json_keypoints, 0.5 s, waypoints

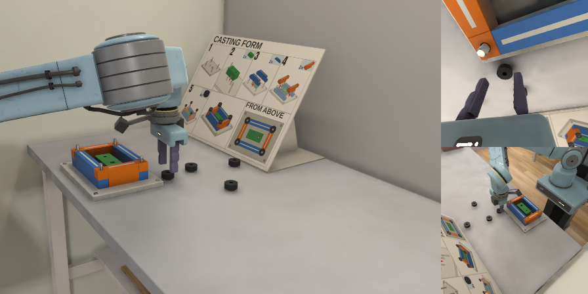R 555 2 42, 0 0 -100, 7 100 0, 46. Camera 87 -837 390, 57 76 -31, 81 -59 4
{"arm": {"points": [554.9, 1.7, 161.5, 552.1, -31.1, 41.5, 557.0, 35.0, 41.6]}}

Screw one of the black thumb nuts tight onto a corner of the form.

{"arm": {"points": [556.5, -1.7, 137.0, 553.5, -34.6, 17.0, 559.1, 31.5, 17.0]}}
